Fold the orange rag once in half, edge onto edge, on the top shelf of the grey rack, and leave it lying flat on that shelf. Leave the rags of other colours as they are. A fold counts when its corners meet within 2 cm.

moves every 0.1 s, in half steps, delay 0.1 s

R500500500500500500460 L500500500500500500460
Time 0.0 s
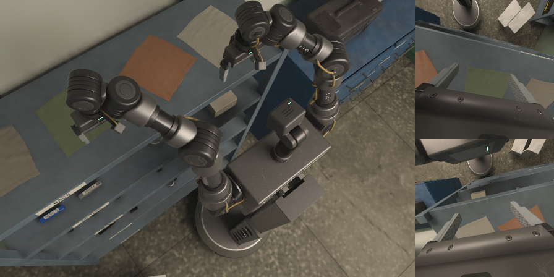C569 R538719391500600500421500439110e605703394 L444719339500600500421500439110e509703323

R499500502499502502460 L500508482494496498460
R495502503496508502460 L500520453487490497460e511502525
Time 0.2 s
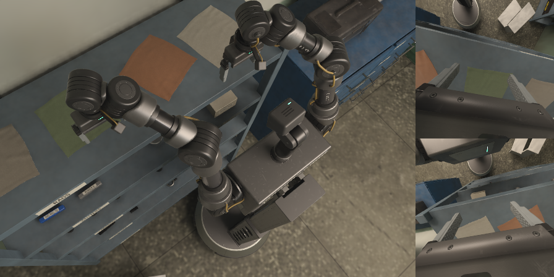C569 R538719391499600500421499439095e605703394 L444720337500600498421499438093e509703323

R490504505493512502460 L505530423480484493460e516506537
R488504508490516502460 L512536402476478491460
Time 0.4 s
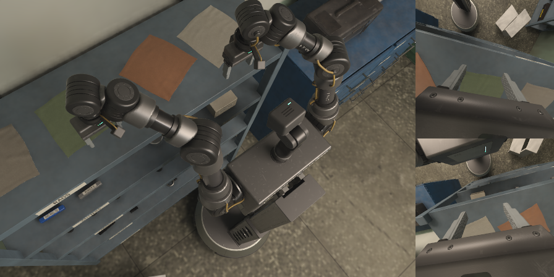C569 R537720391499600497418497443066e605704395 L444723330503600492425497434065e511703327

R485504511489518504462 L518540392475476487464
R487504510489518504500 L523542389476476485500
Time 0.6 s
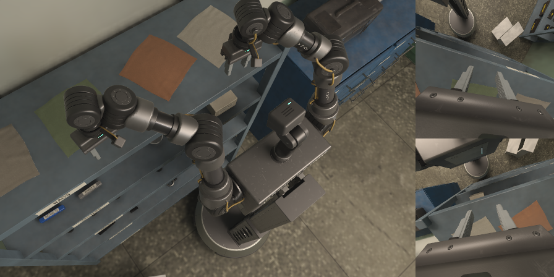C569 R536720393497600494415494448037e604704397 L446727319508598484430494429036e512704329

R486504507490516505500 L532544391480478483500
R486504507490516505500 L538546393486478483500
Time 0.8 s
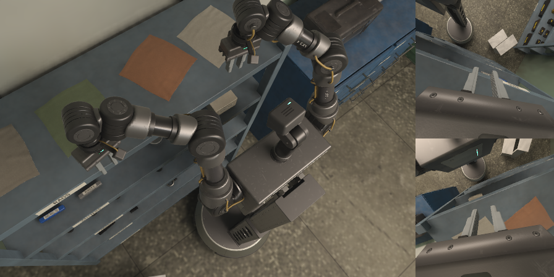C569 R534720393495599490412491453028e605704398 L449731309515597479436493424029e513705332

R487504510490518505500 L547544398489478483500e493506518
R487504510492518504500 L553544403491478482500e487508518
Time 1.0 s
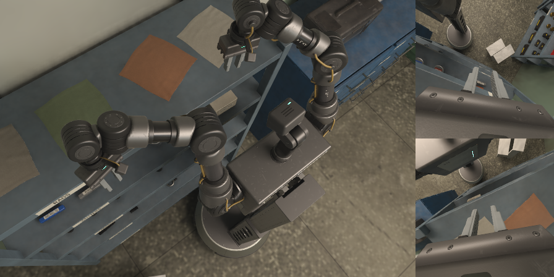C569 R533721394493599487409488459028e605704400 L453736298523595477441494419029e512705334

R487504510492518504500 L562542408494478482500e483510520
R488504508492518504500 L569540415496478483500e479512522
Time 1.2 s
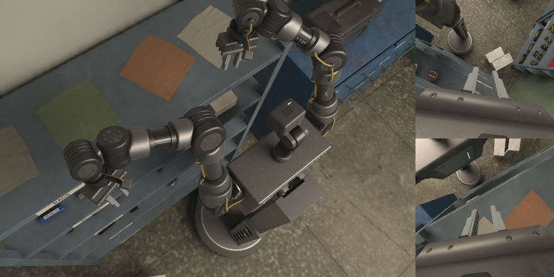C569 R532721395491598485407486465028e605705401 L459740289530593477447496415029e510706335

R487504510490520502500 L578538422499478486500
R488504508490520502500 L585534430502478488500
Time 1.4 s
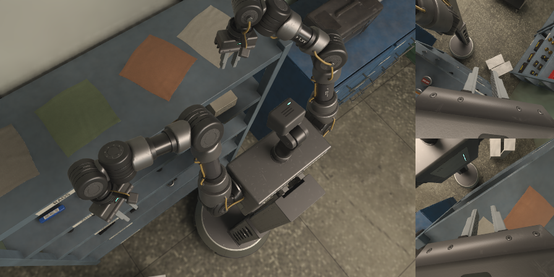C569 R530722396489598482405485472028e605705402 L467744281536591479454498411029e509707337

R487504510492518504500 L593532437505478491500
R488504511492518504500 L597528443507478495500
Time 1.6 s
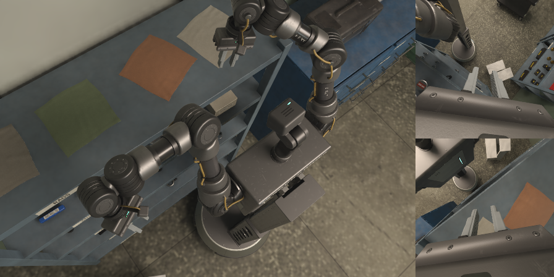C569 R529722397487597480404483479028e605705403 L476748274541590484461501408029e506708339

R487506510493518502500 L602528450508476496500
R487506510493518502500 L604526457511476496500
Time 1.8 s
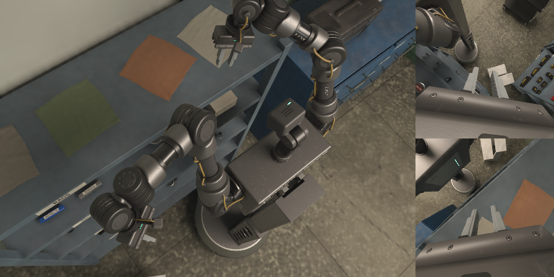C569 R527723398485596478403482486028e605705404 L486751269543590491469505405029e503709339

R485506508493518502500 L605524465513474498500
R484506510490520502500 L608522471514472499500
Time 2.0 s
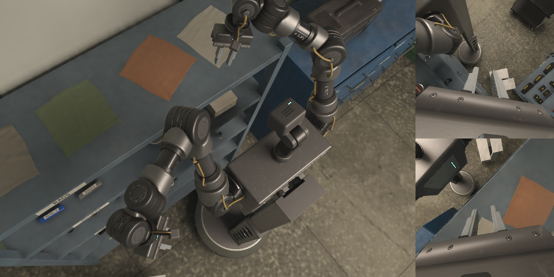C569 R526724399483596477402481493028e605705405 L497753265543590499477509403029e498710338

R485506508490520502500 L609518479513470500500
R488506511492518501500 L611514489513466500500
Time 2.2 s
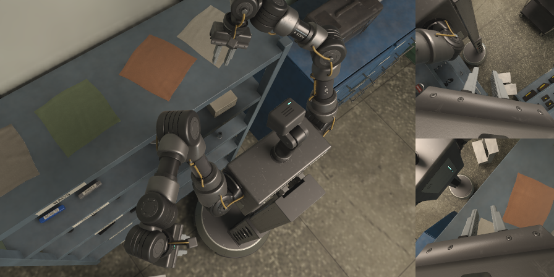C569 R524724400480595475402480501028e605706407 L508755263543590508487514402029e492712335

R488506511493518502500 L612508500513464498500
R485506511493518502500 L609504511512462495500
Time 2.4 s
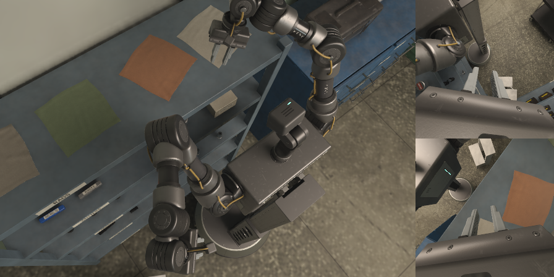C569 R523725401478594473402480507028e605706408 L519756263541590517500519402029e483714329

R484506510493520502500 L594496525509462492500
R484506510492518501500 L580488536506462487500
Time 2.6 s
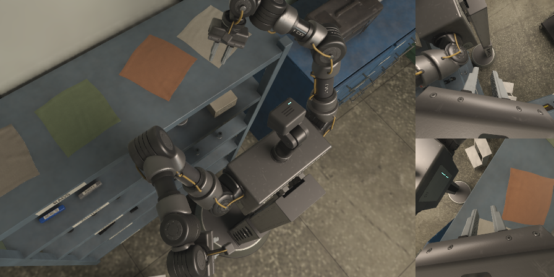C569 R522726402476593472403479515028e605706409 L529756265539588526513522403029e472719318

R484508510492518501500 L561476549501466480500
R485508511492518501500 L542468559496470473500
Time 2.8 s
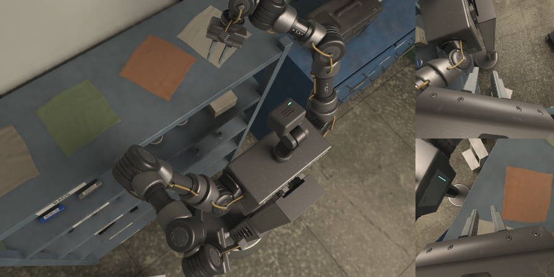C569 R520726403474592471404480521028e605707410 L536754269540586531526522406029e462727305

R484508513493520502500 L521462568493472471500
R486508514493520502500 L505460572491476467500
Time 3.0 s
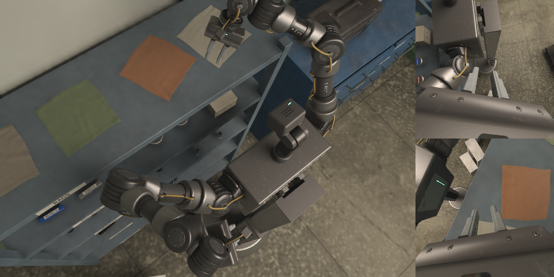C569 R518727404472591471406480528028e605707411 L539750276545583533537516409029e454737293

R487508512492520501500 L489456575491480464500
R488506511492518501500 L475454576490484463500e475604390
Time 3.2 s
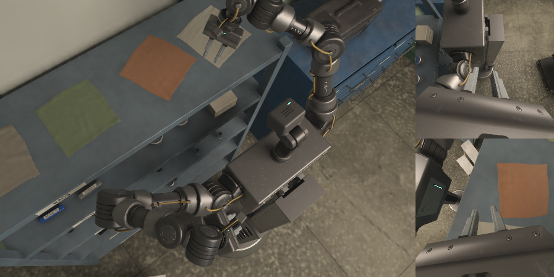C569 R517728406470591470408480534028e605707411 L538747282550580534544510411029e451743288

R485508511493518499500 L461454577491486461500e487594403
R484510513493518499500 L450456581492488460500
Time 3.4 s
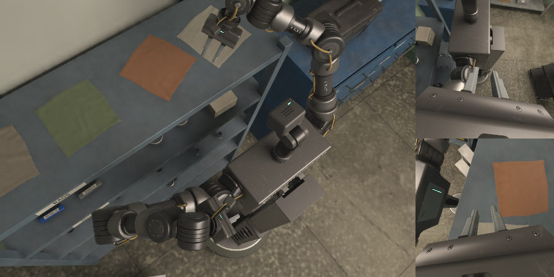C569 R516728407468590470410481540028e605707412 L535743289558574533549501413029e448753277

R485510511492520501500 L442460584494490461500
R487510512493518502500 L438462589495492462500
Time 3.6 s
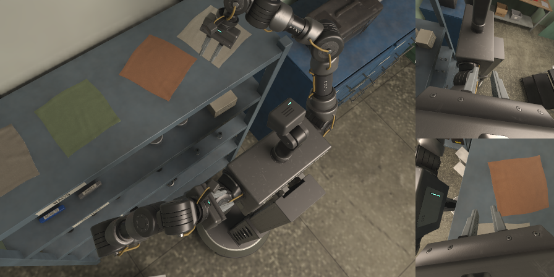C569 R514729408466589469413483547028e604707413 L530739298567567533551491415029e447761270

R487508515492518501500 L440466593497490466500
R487508515492518501500 L442468597499490467500
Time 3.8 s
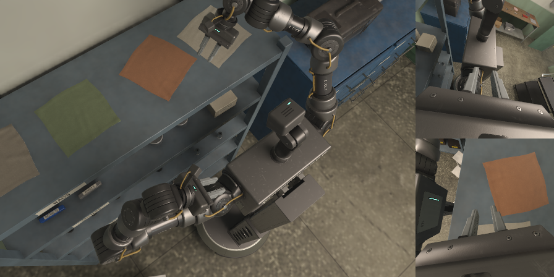C569 R512731409463588469417484554028e605708415 L522734309575556534552481417029e447768264

R487508512492520501500 L446474601500488472500
R487510512493520499500 L449480604502486476500
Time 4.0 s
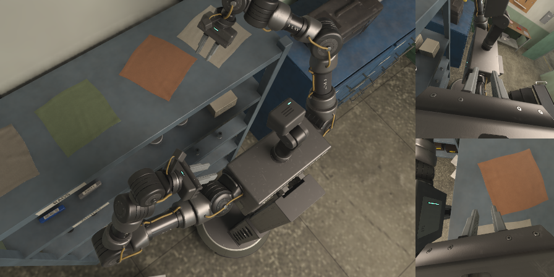C569 R511731410461587469420485559028e605708416 L518732316579550535552476418029e447769264

R487510512493520499500 L451486608504482483500
R485510511493518499500 L451490611505480488500e504476508
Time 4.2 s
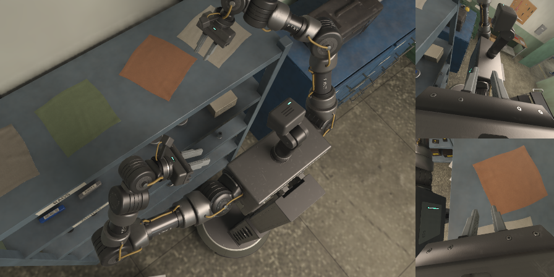C569 R509733412459586470426488566028e604709417 L512730330581543541555472421029e447768265

R487510512492518501500 L451494611506476492500
R487510512492518501500 L450500612507472498500
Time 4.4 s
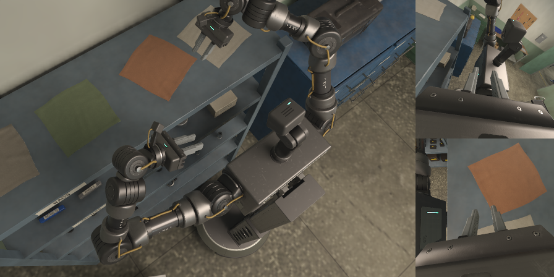C569 R508734413457585470430490571028e604710418 L507730341579540547559472425029e447765266

R487510512494520500500 L447508612506468505500
R487512512493520499500 L446514611505466512500
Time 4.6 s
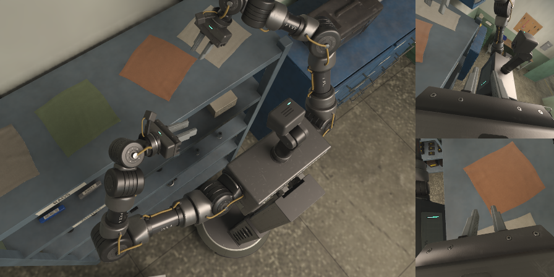C569 R506735414455584471435492576028e604710419 L502730352573539556567474430029e448761269

R487512512493520499500 L442520606504466517500
R486512514492518501500 L443522599502466523500e518442525
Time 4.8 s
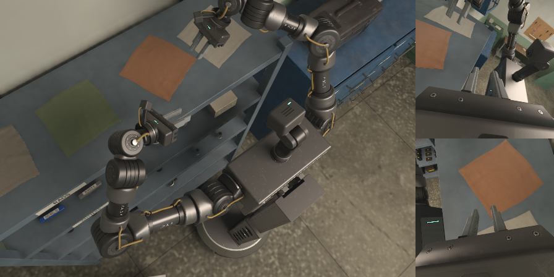C569 R505736416453584472441494580028e603711420 L496732363565542564575478438029e448756272

R484512513493518499500 L444524591501468527500
R487512512493518499500 L447522581498470530500
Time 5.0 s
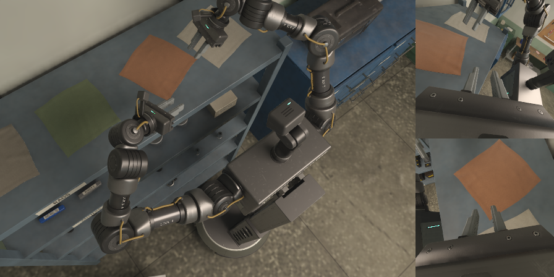C569 R503737417452583472446497584028e603711421 L490735372553547570583485447029e450750274

R488510511494518500500 L453520565498474527500e513456537
R491508511494514500500 L461516546498478524500
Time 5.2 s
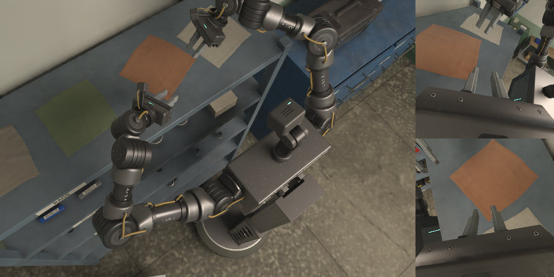C569 R502739418450582474451499587028e602712422 L485737379542553574589493454029e452745278

R495506506497510500500 L474510528499486517500
hold
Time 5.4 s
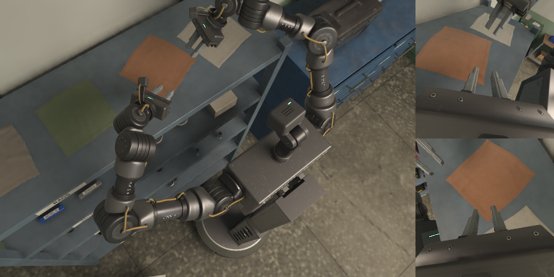C569 R501739419449582474455500589028e602712422 L482739383535556575591499459029e453743280

L497500500500498503500
L500498497502498501500
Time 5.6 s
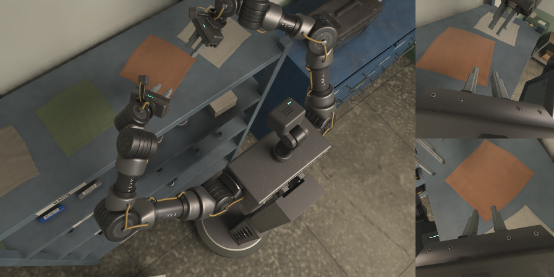C569 R501739419449582475455500589028e602712422 L482739383533556576592500460029e453742280

hold
hold
